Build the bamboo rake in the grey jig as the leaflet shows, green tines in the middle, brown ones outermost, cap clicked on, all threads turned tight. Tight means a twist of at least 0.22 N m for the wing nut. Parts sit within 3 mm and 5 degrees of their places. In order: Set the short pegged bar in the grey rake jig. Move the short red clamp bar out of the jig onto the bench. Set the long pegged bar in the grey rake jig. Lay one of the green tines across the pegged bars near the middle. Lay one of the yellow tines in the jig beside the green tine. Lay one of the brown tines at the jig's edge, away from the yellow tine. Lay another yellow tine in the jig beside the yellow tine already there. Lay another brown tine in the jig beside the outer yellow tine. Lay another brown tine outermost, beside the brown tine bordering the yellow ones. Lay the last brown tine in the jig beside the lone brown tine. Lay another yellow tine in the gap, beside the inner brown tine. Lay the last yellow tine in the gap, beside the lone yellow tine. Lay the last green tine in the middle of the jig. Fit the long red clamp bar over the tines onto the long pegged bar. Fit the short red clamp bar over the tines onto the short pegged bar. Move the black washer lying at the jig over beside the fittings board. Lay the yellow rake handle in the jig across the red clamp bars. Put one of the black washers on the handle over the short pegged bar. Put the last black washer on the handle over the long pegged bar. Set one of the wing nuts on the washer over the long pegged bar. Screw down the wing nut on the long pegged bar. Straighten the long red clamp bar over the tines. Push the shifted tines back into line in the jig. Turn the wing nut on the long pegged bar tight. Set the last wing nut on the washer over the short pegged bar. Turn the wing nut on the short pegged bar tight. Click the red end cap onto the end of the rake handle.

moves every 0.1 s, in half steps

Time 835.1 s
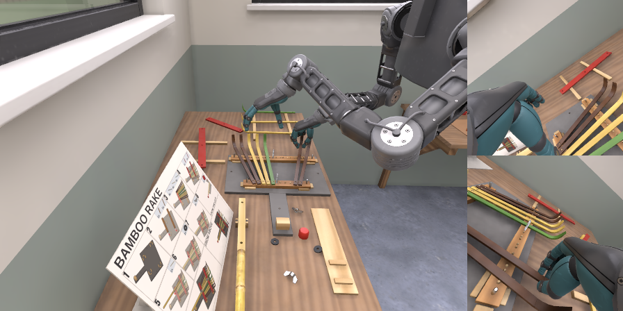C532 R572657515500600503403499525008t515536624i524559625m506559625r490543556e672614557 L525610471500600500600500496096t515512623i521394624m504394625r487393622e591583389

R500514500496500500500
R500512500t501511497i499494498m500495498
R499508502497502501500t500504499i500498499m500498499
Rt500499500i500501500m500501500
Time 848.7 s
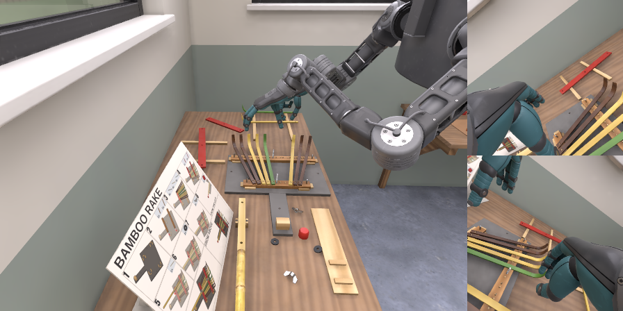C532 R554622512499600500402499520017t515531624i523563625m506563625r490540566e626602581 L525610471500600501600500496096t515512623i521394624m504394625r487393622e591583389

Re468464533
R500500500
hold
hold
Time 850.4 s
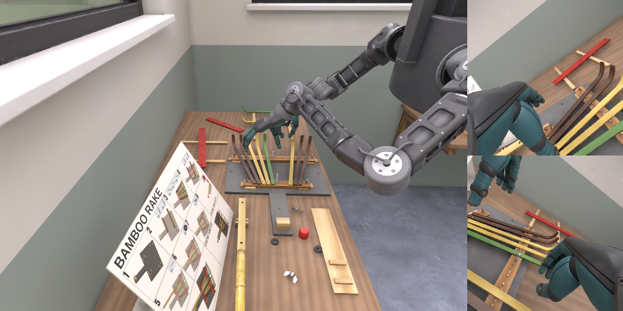C532 R554643512500600499402500520017t515531624i523563625m506563625r490540566e623617585 L525632471500600500600500496096t515512623i521394624m504394625r487393622e591604389

R500542500e498544499 L500542500e500544500
R500538500e498544499 L500540500e498542499
R500532500e494542499 L500530500e496540500
R500518500e496526500 L500516500
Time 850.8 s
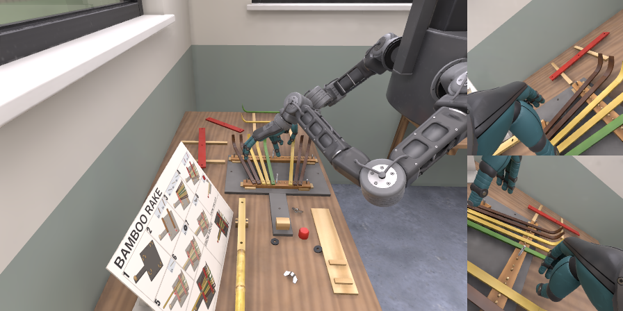C532 R554651512500600499402500520017t515531624i523563625m506563625r490540566e622626585 L525640470500600500600500496096t515512623i521394624m504394625r487393622e591612389

hold
hold
hold
hold
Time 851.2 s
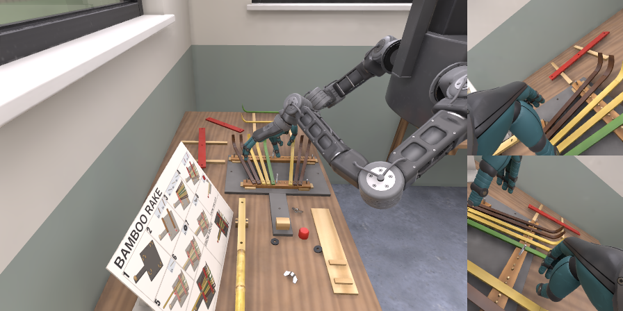C532 R554652512500600499402500520017t515531624i523563625m506563625r490540566e622627585 L525640471500600501600500496096t515512623i521394624m504394625r487393622e591613389

R499490502 L501502494500504500500
R496478507500496500500 L504500484500508500500
R491464518500488500500 L506496470500516500500
R485462533500478500500 L509494455500524500500
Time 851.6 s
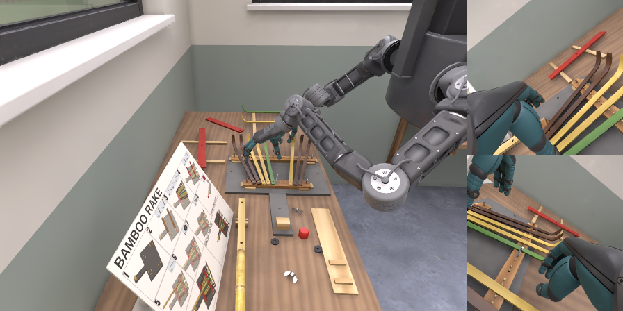C532 R553648514500600499401500517017t515531624i523563625m506563625r490540566e621625587 L526640467500600500600500490096t515512623i521394624m504394625r487393622e592613385

R477468553501466498500 L514494437500534500500
R468480571501454498500 L519492422500542500500
R462490588500442500500 L523490406500550500500
R456498599500434500500 L524490400501554498500
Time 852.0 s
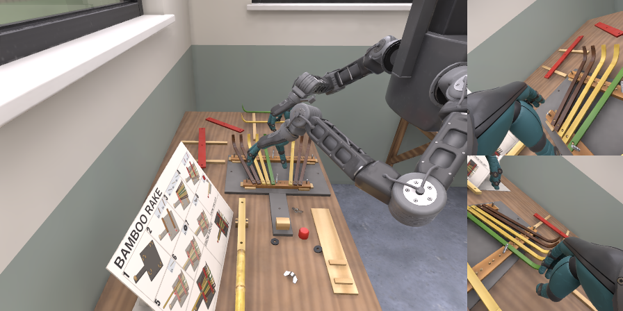C532 R547643527500600500401500485017t515531624i523563625m506563625r490540566e626614602 L529638452499600500593501462096t515512623i521394624m504394625r487393622e602607367

R453504606498432499500 L524490404501550498500
R451504605498432499500 L520490416500544500500
R452504603499434502500e510440534 L515492431500536500500
R455504603499436502500 L512494446500530500500
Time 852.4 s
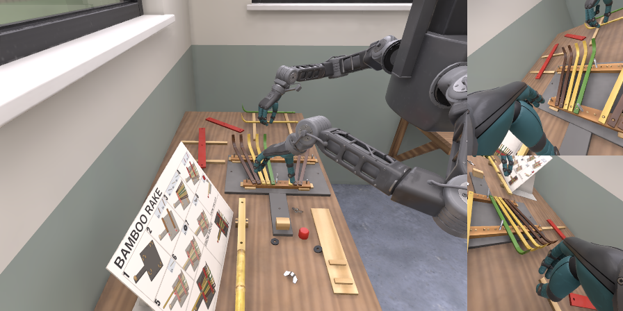C532 R538644549501600500419501441017t515531624i523563625m506563625r490540566e632599613 L533636435499600500576501435096t515512623i521394624m504394625r487393622e614597352

R455504603500434500500 L508494462501522498500
R453504602500432500500 L506498476501514498500
R451504601499430502500 L500498487500506500500
R452508603500430500500
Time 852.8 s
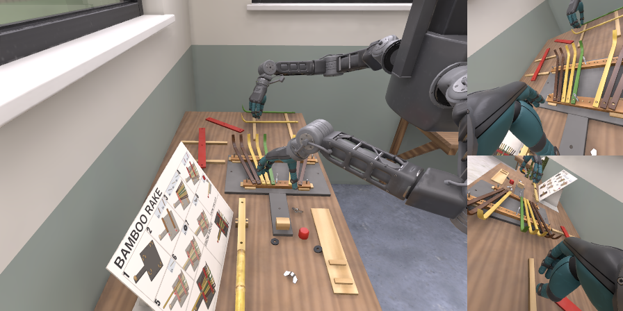C532 R529644570500600500454500411017t515531624i523563625m506563625r490540566e624598610 L534635429499600501568501427096t515512623i521394624m504394625r487393622e617594349

R457516597502436501500
R462526584502444501500 L500500500
R473540562502458501500
R483552538503472499500
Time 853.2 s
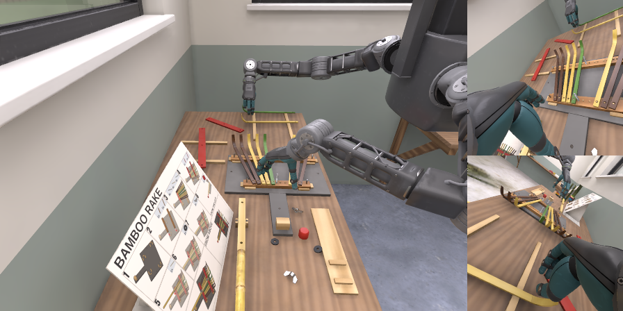C532 R521649587499600499492499400017t515531624i523563625m506563625r490540566e607598599 L534635429499600501568501427096t515512623i521394624m504394625r487393622e617594349

R493552523504486500500
R497542510503494499500
R500524504
R500510500
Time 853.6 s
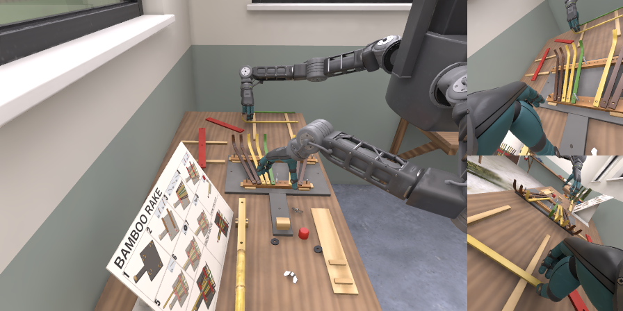C532 R520657590500600500499500400017t515531624i523563625m506563625r490540566e601598594 L535635429499600501568501427096t515512623i521394624m504394625r487393622e617594349

R500502500502500501500
hold
hold
R498506499
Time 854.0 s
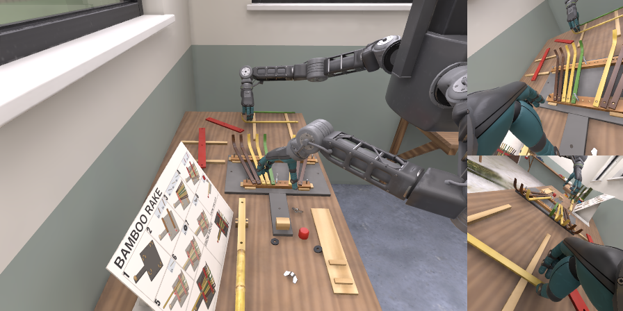C532 R520658590500600500499500400017t515531624i523563625m506563625r490540566e602598595 L534635429499600501568501427096t515512623i521394624m504394625r487393622e617594349

R498518499
R498526499
R501528498t500501500i500499500m500499500
R501520498t500505500i500495500m500495500
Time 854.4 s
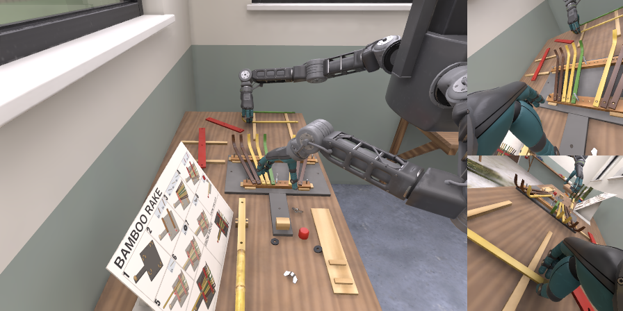C532 R520662590500600500499500400016t515531624i523563625m506562625r490540566e601599593 L534635429499600501568501427096t515512623i521394624m504394625r487393622e617594349

Rm500495500
Rt500504500i500495500m500495500
Rt500502499i500499499m500499499
Rt501508498i499497499m500497498r500500499
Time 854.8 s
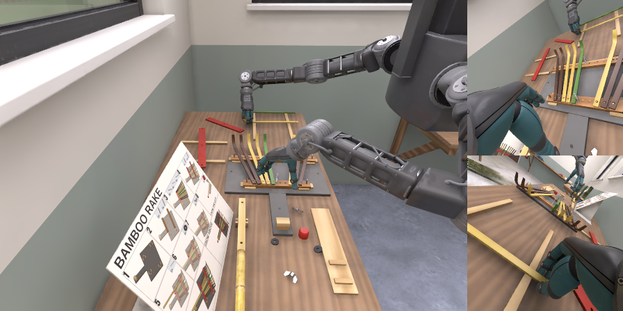C532 R520663590500600500499500400010t515533625i524559626m506559626r490540566e600600592 L534635429499600501568501427096t515512623i521394624m504394625r487393622e617594349

Rt501514495i499494498m499494497r500500497
Rt502516495i499493498m499493497
Rm499492497r500500497
Ri499492497r500500497
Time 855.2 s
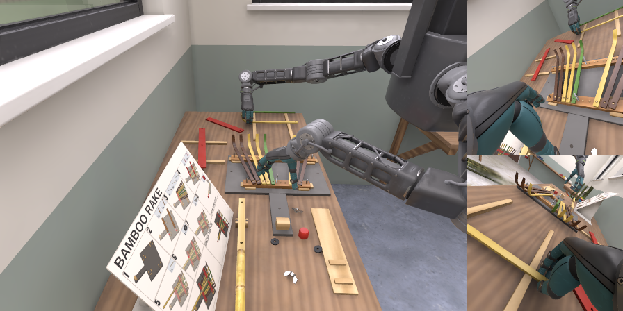C532 R520663590500600500499500400008t515536624i524559625m506559625r490540563e600600592 L534635429499600501568501427096t515512623i521394624m504394625r487393622e617594349

hold
Rt501515495r500500497
hold
R500492500r500501497
